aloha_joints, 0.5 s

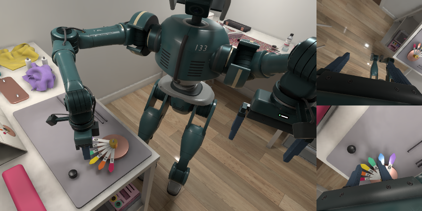R joints 93 32 -99 85 -86 83 -78, 518 -150 72, -1 0 -100, -76 -66 0, 45. L joints 141 48 -123 87 122 -100 32, 454 305 322, 0 0 -100, 0 -100 0, 110. Torso joints 329. Base. Camera 840 193 664, -72 -26 -65, -43 90 12
[2.469, 0.835, -2.152, 1.523, 2.124, -1.739, 0.563, 1.00, 1.628, 0.555, -1.731, 1.485, -1.506, 1.447, -1.363, 0.41, 0.329, 0.000, 0.000, 0.000]

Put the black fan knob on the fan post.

[2.469, 0.835, -2.152, 1.524, 2.124, -1.740, 0.563, 1.00, 1.579, 0.408, -1.713, 1.134, -1.501, 1.446, -1.814, 0.41, 0.329, 0.000, 0.000, 0.000]
